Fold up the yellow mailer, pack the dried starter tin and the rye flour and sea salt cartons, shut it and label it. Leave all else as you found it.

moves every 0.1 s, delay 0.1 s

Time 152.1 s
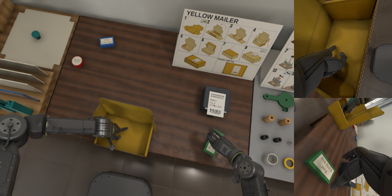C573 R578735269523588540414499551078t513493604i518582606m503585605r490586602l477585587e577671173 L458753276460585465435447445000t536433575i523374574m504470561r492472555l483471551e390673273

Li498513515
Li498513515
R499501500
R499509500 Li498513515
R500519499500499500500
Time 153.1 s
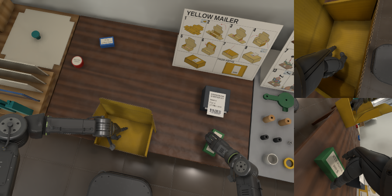C573 R578749269523588541414499550078t513493604i518582606m503585605r490586602l477585587e574681175 L458752276460585465435447445000t536433575i523375576m504470561r492472555l483471551e390673273

R499523500
R499516500 Li499511513
Li499510512
Li498509510
Ri500504499 Li498507509
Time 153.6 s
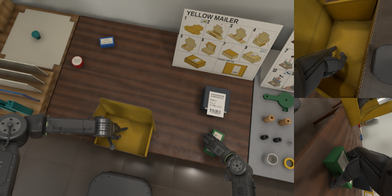C573 R578757269523588541414500550078t513493604i518583606m503585605r490586602l477585587e571687177 L458752276460585465435447445000t536433575i523376577m504470561r492472555l483471551e390673273

Li498506507
Rt500502500m500498500r500498500l500498501 Li498504505
Rt500505500i500498499m500495500r500495500l500496502 Li498503504
Rt500505500i500497500m500495500l500496502 Li498502503
Rt500504500i500496500m500495500r500495500l500496502 Li498501502
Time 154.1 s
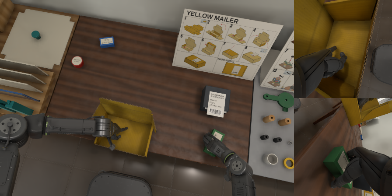C573 R578757269524588541414500550074t513497605i518584606m504582605r490583602l477582589e571687177 L458752276460585465435447445000t536433575i523375575m504470561r492472555l483471551e390673273

Rt500504500i500495500m500495500r500495500l500496502
Rt500505500i500495500m500495500r500495500l500496502
Ri500495500m500495500r500495500l500496502 Li498506508
Rt500505500i500495500m500495500r500495500l500495501 Li498509512
Rt500505500i500495500m500495500r500495500l500495500 Li498512515
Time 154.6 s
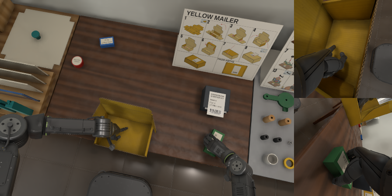C573 R578756269524588541414500550061t513503605i518577605m504575605r490575602l477576592e571687177 L457753276460584465435446445000t536433575i523373572m504470561r492472555l483471551e390673273

Ri500495500m500495500r500495500l500495500 Li498513515
Rt500504500i500495500m500495500r500495500l500496500 Li498513515
Rt500499500i500495500m500501500r500501500l500495500 Li498513515
Ri500495500m500501500r500501500l500495500 Li498513515
Ri500495500l500495500
